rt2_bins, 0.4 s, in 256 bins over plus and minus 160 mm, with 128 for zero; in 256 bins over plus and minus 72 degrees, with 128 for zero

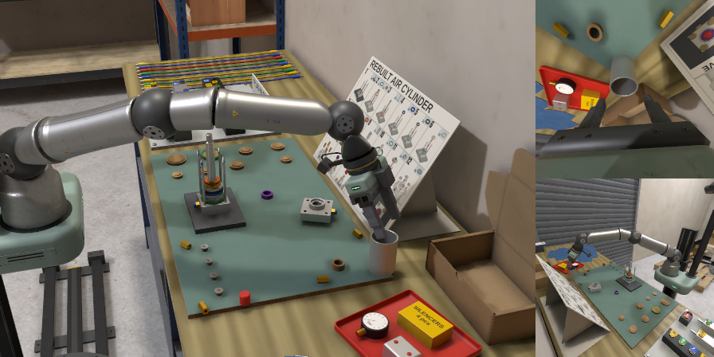R 740 -412 984, 33 -33 -89, 71 71 0, 69. Base. Camera 242 -1351 1667, 23 84 -49, 96 -27 -1

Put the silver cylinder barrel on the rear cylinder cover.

0 128 128 119 128 128 128 96 128 128 128
